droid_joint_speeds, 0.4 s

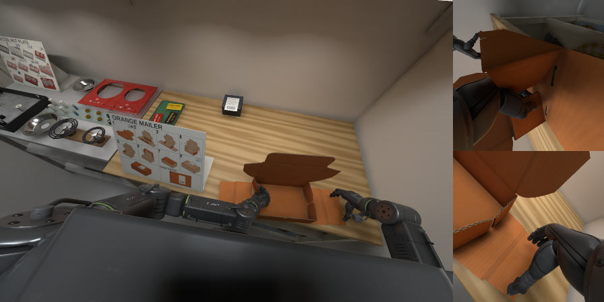R joints -31 38 21 108 51 -60 -16, 321 -422 922, -16 0 -99, 98 15 -16, 81, tips 13 -16 100, 18 82 105, 3 84 105, -10 84 102, -24 83 88. L joints 25 13 -95 95 -28 -56 2, 340 -102 887, 78 14 -61, -5 99 17, 0, tips 15 -34 103, 17 -44 106, 3 -39 103, -10 -35 100, -23 -40 92. Torso joints 910. Base. Head 8 58. Camera 118 10 1566, 53 8 -85, 14 -99 0

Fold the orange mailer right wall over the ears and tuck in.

[0.36, -0.05, -0.32, -0.43, -0.10, 0.16, -0.07, 0.31, 0.000, 0.031, 0.007, 0.000, -0.037, 0.001, 0.000, -0.040, 0.001, 0.000, -0.041, 0.000, 0.000, -0.020, 0.005, 0.00, 0.00, 0.00, 0.00, 0.00, 0.00, 0.00, 0.99, 0.000, 0.000, 0.000, 0.000, 0.000, 0.000, 0.000, 0.000, 0.000, 0.000, 0.000, 0.000, 0.000, 0.000, 0.000, 0.000, 0.000, 0.000, 0.000, 0.00, 0.00]
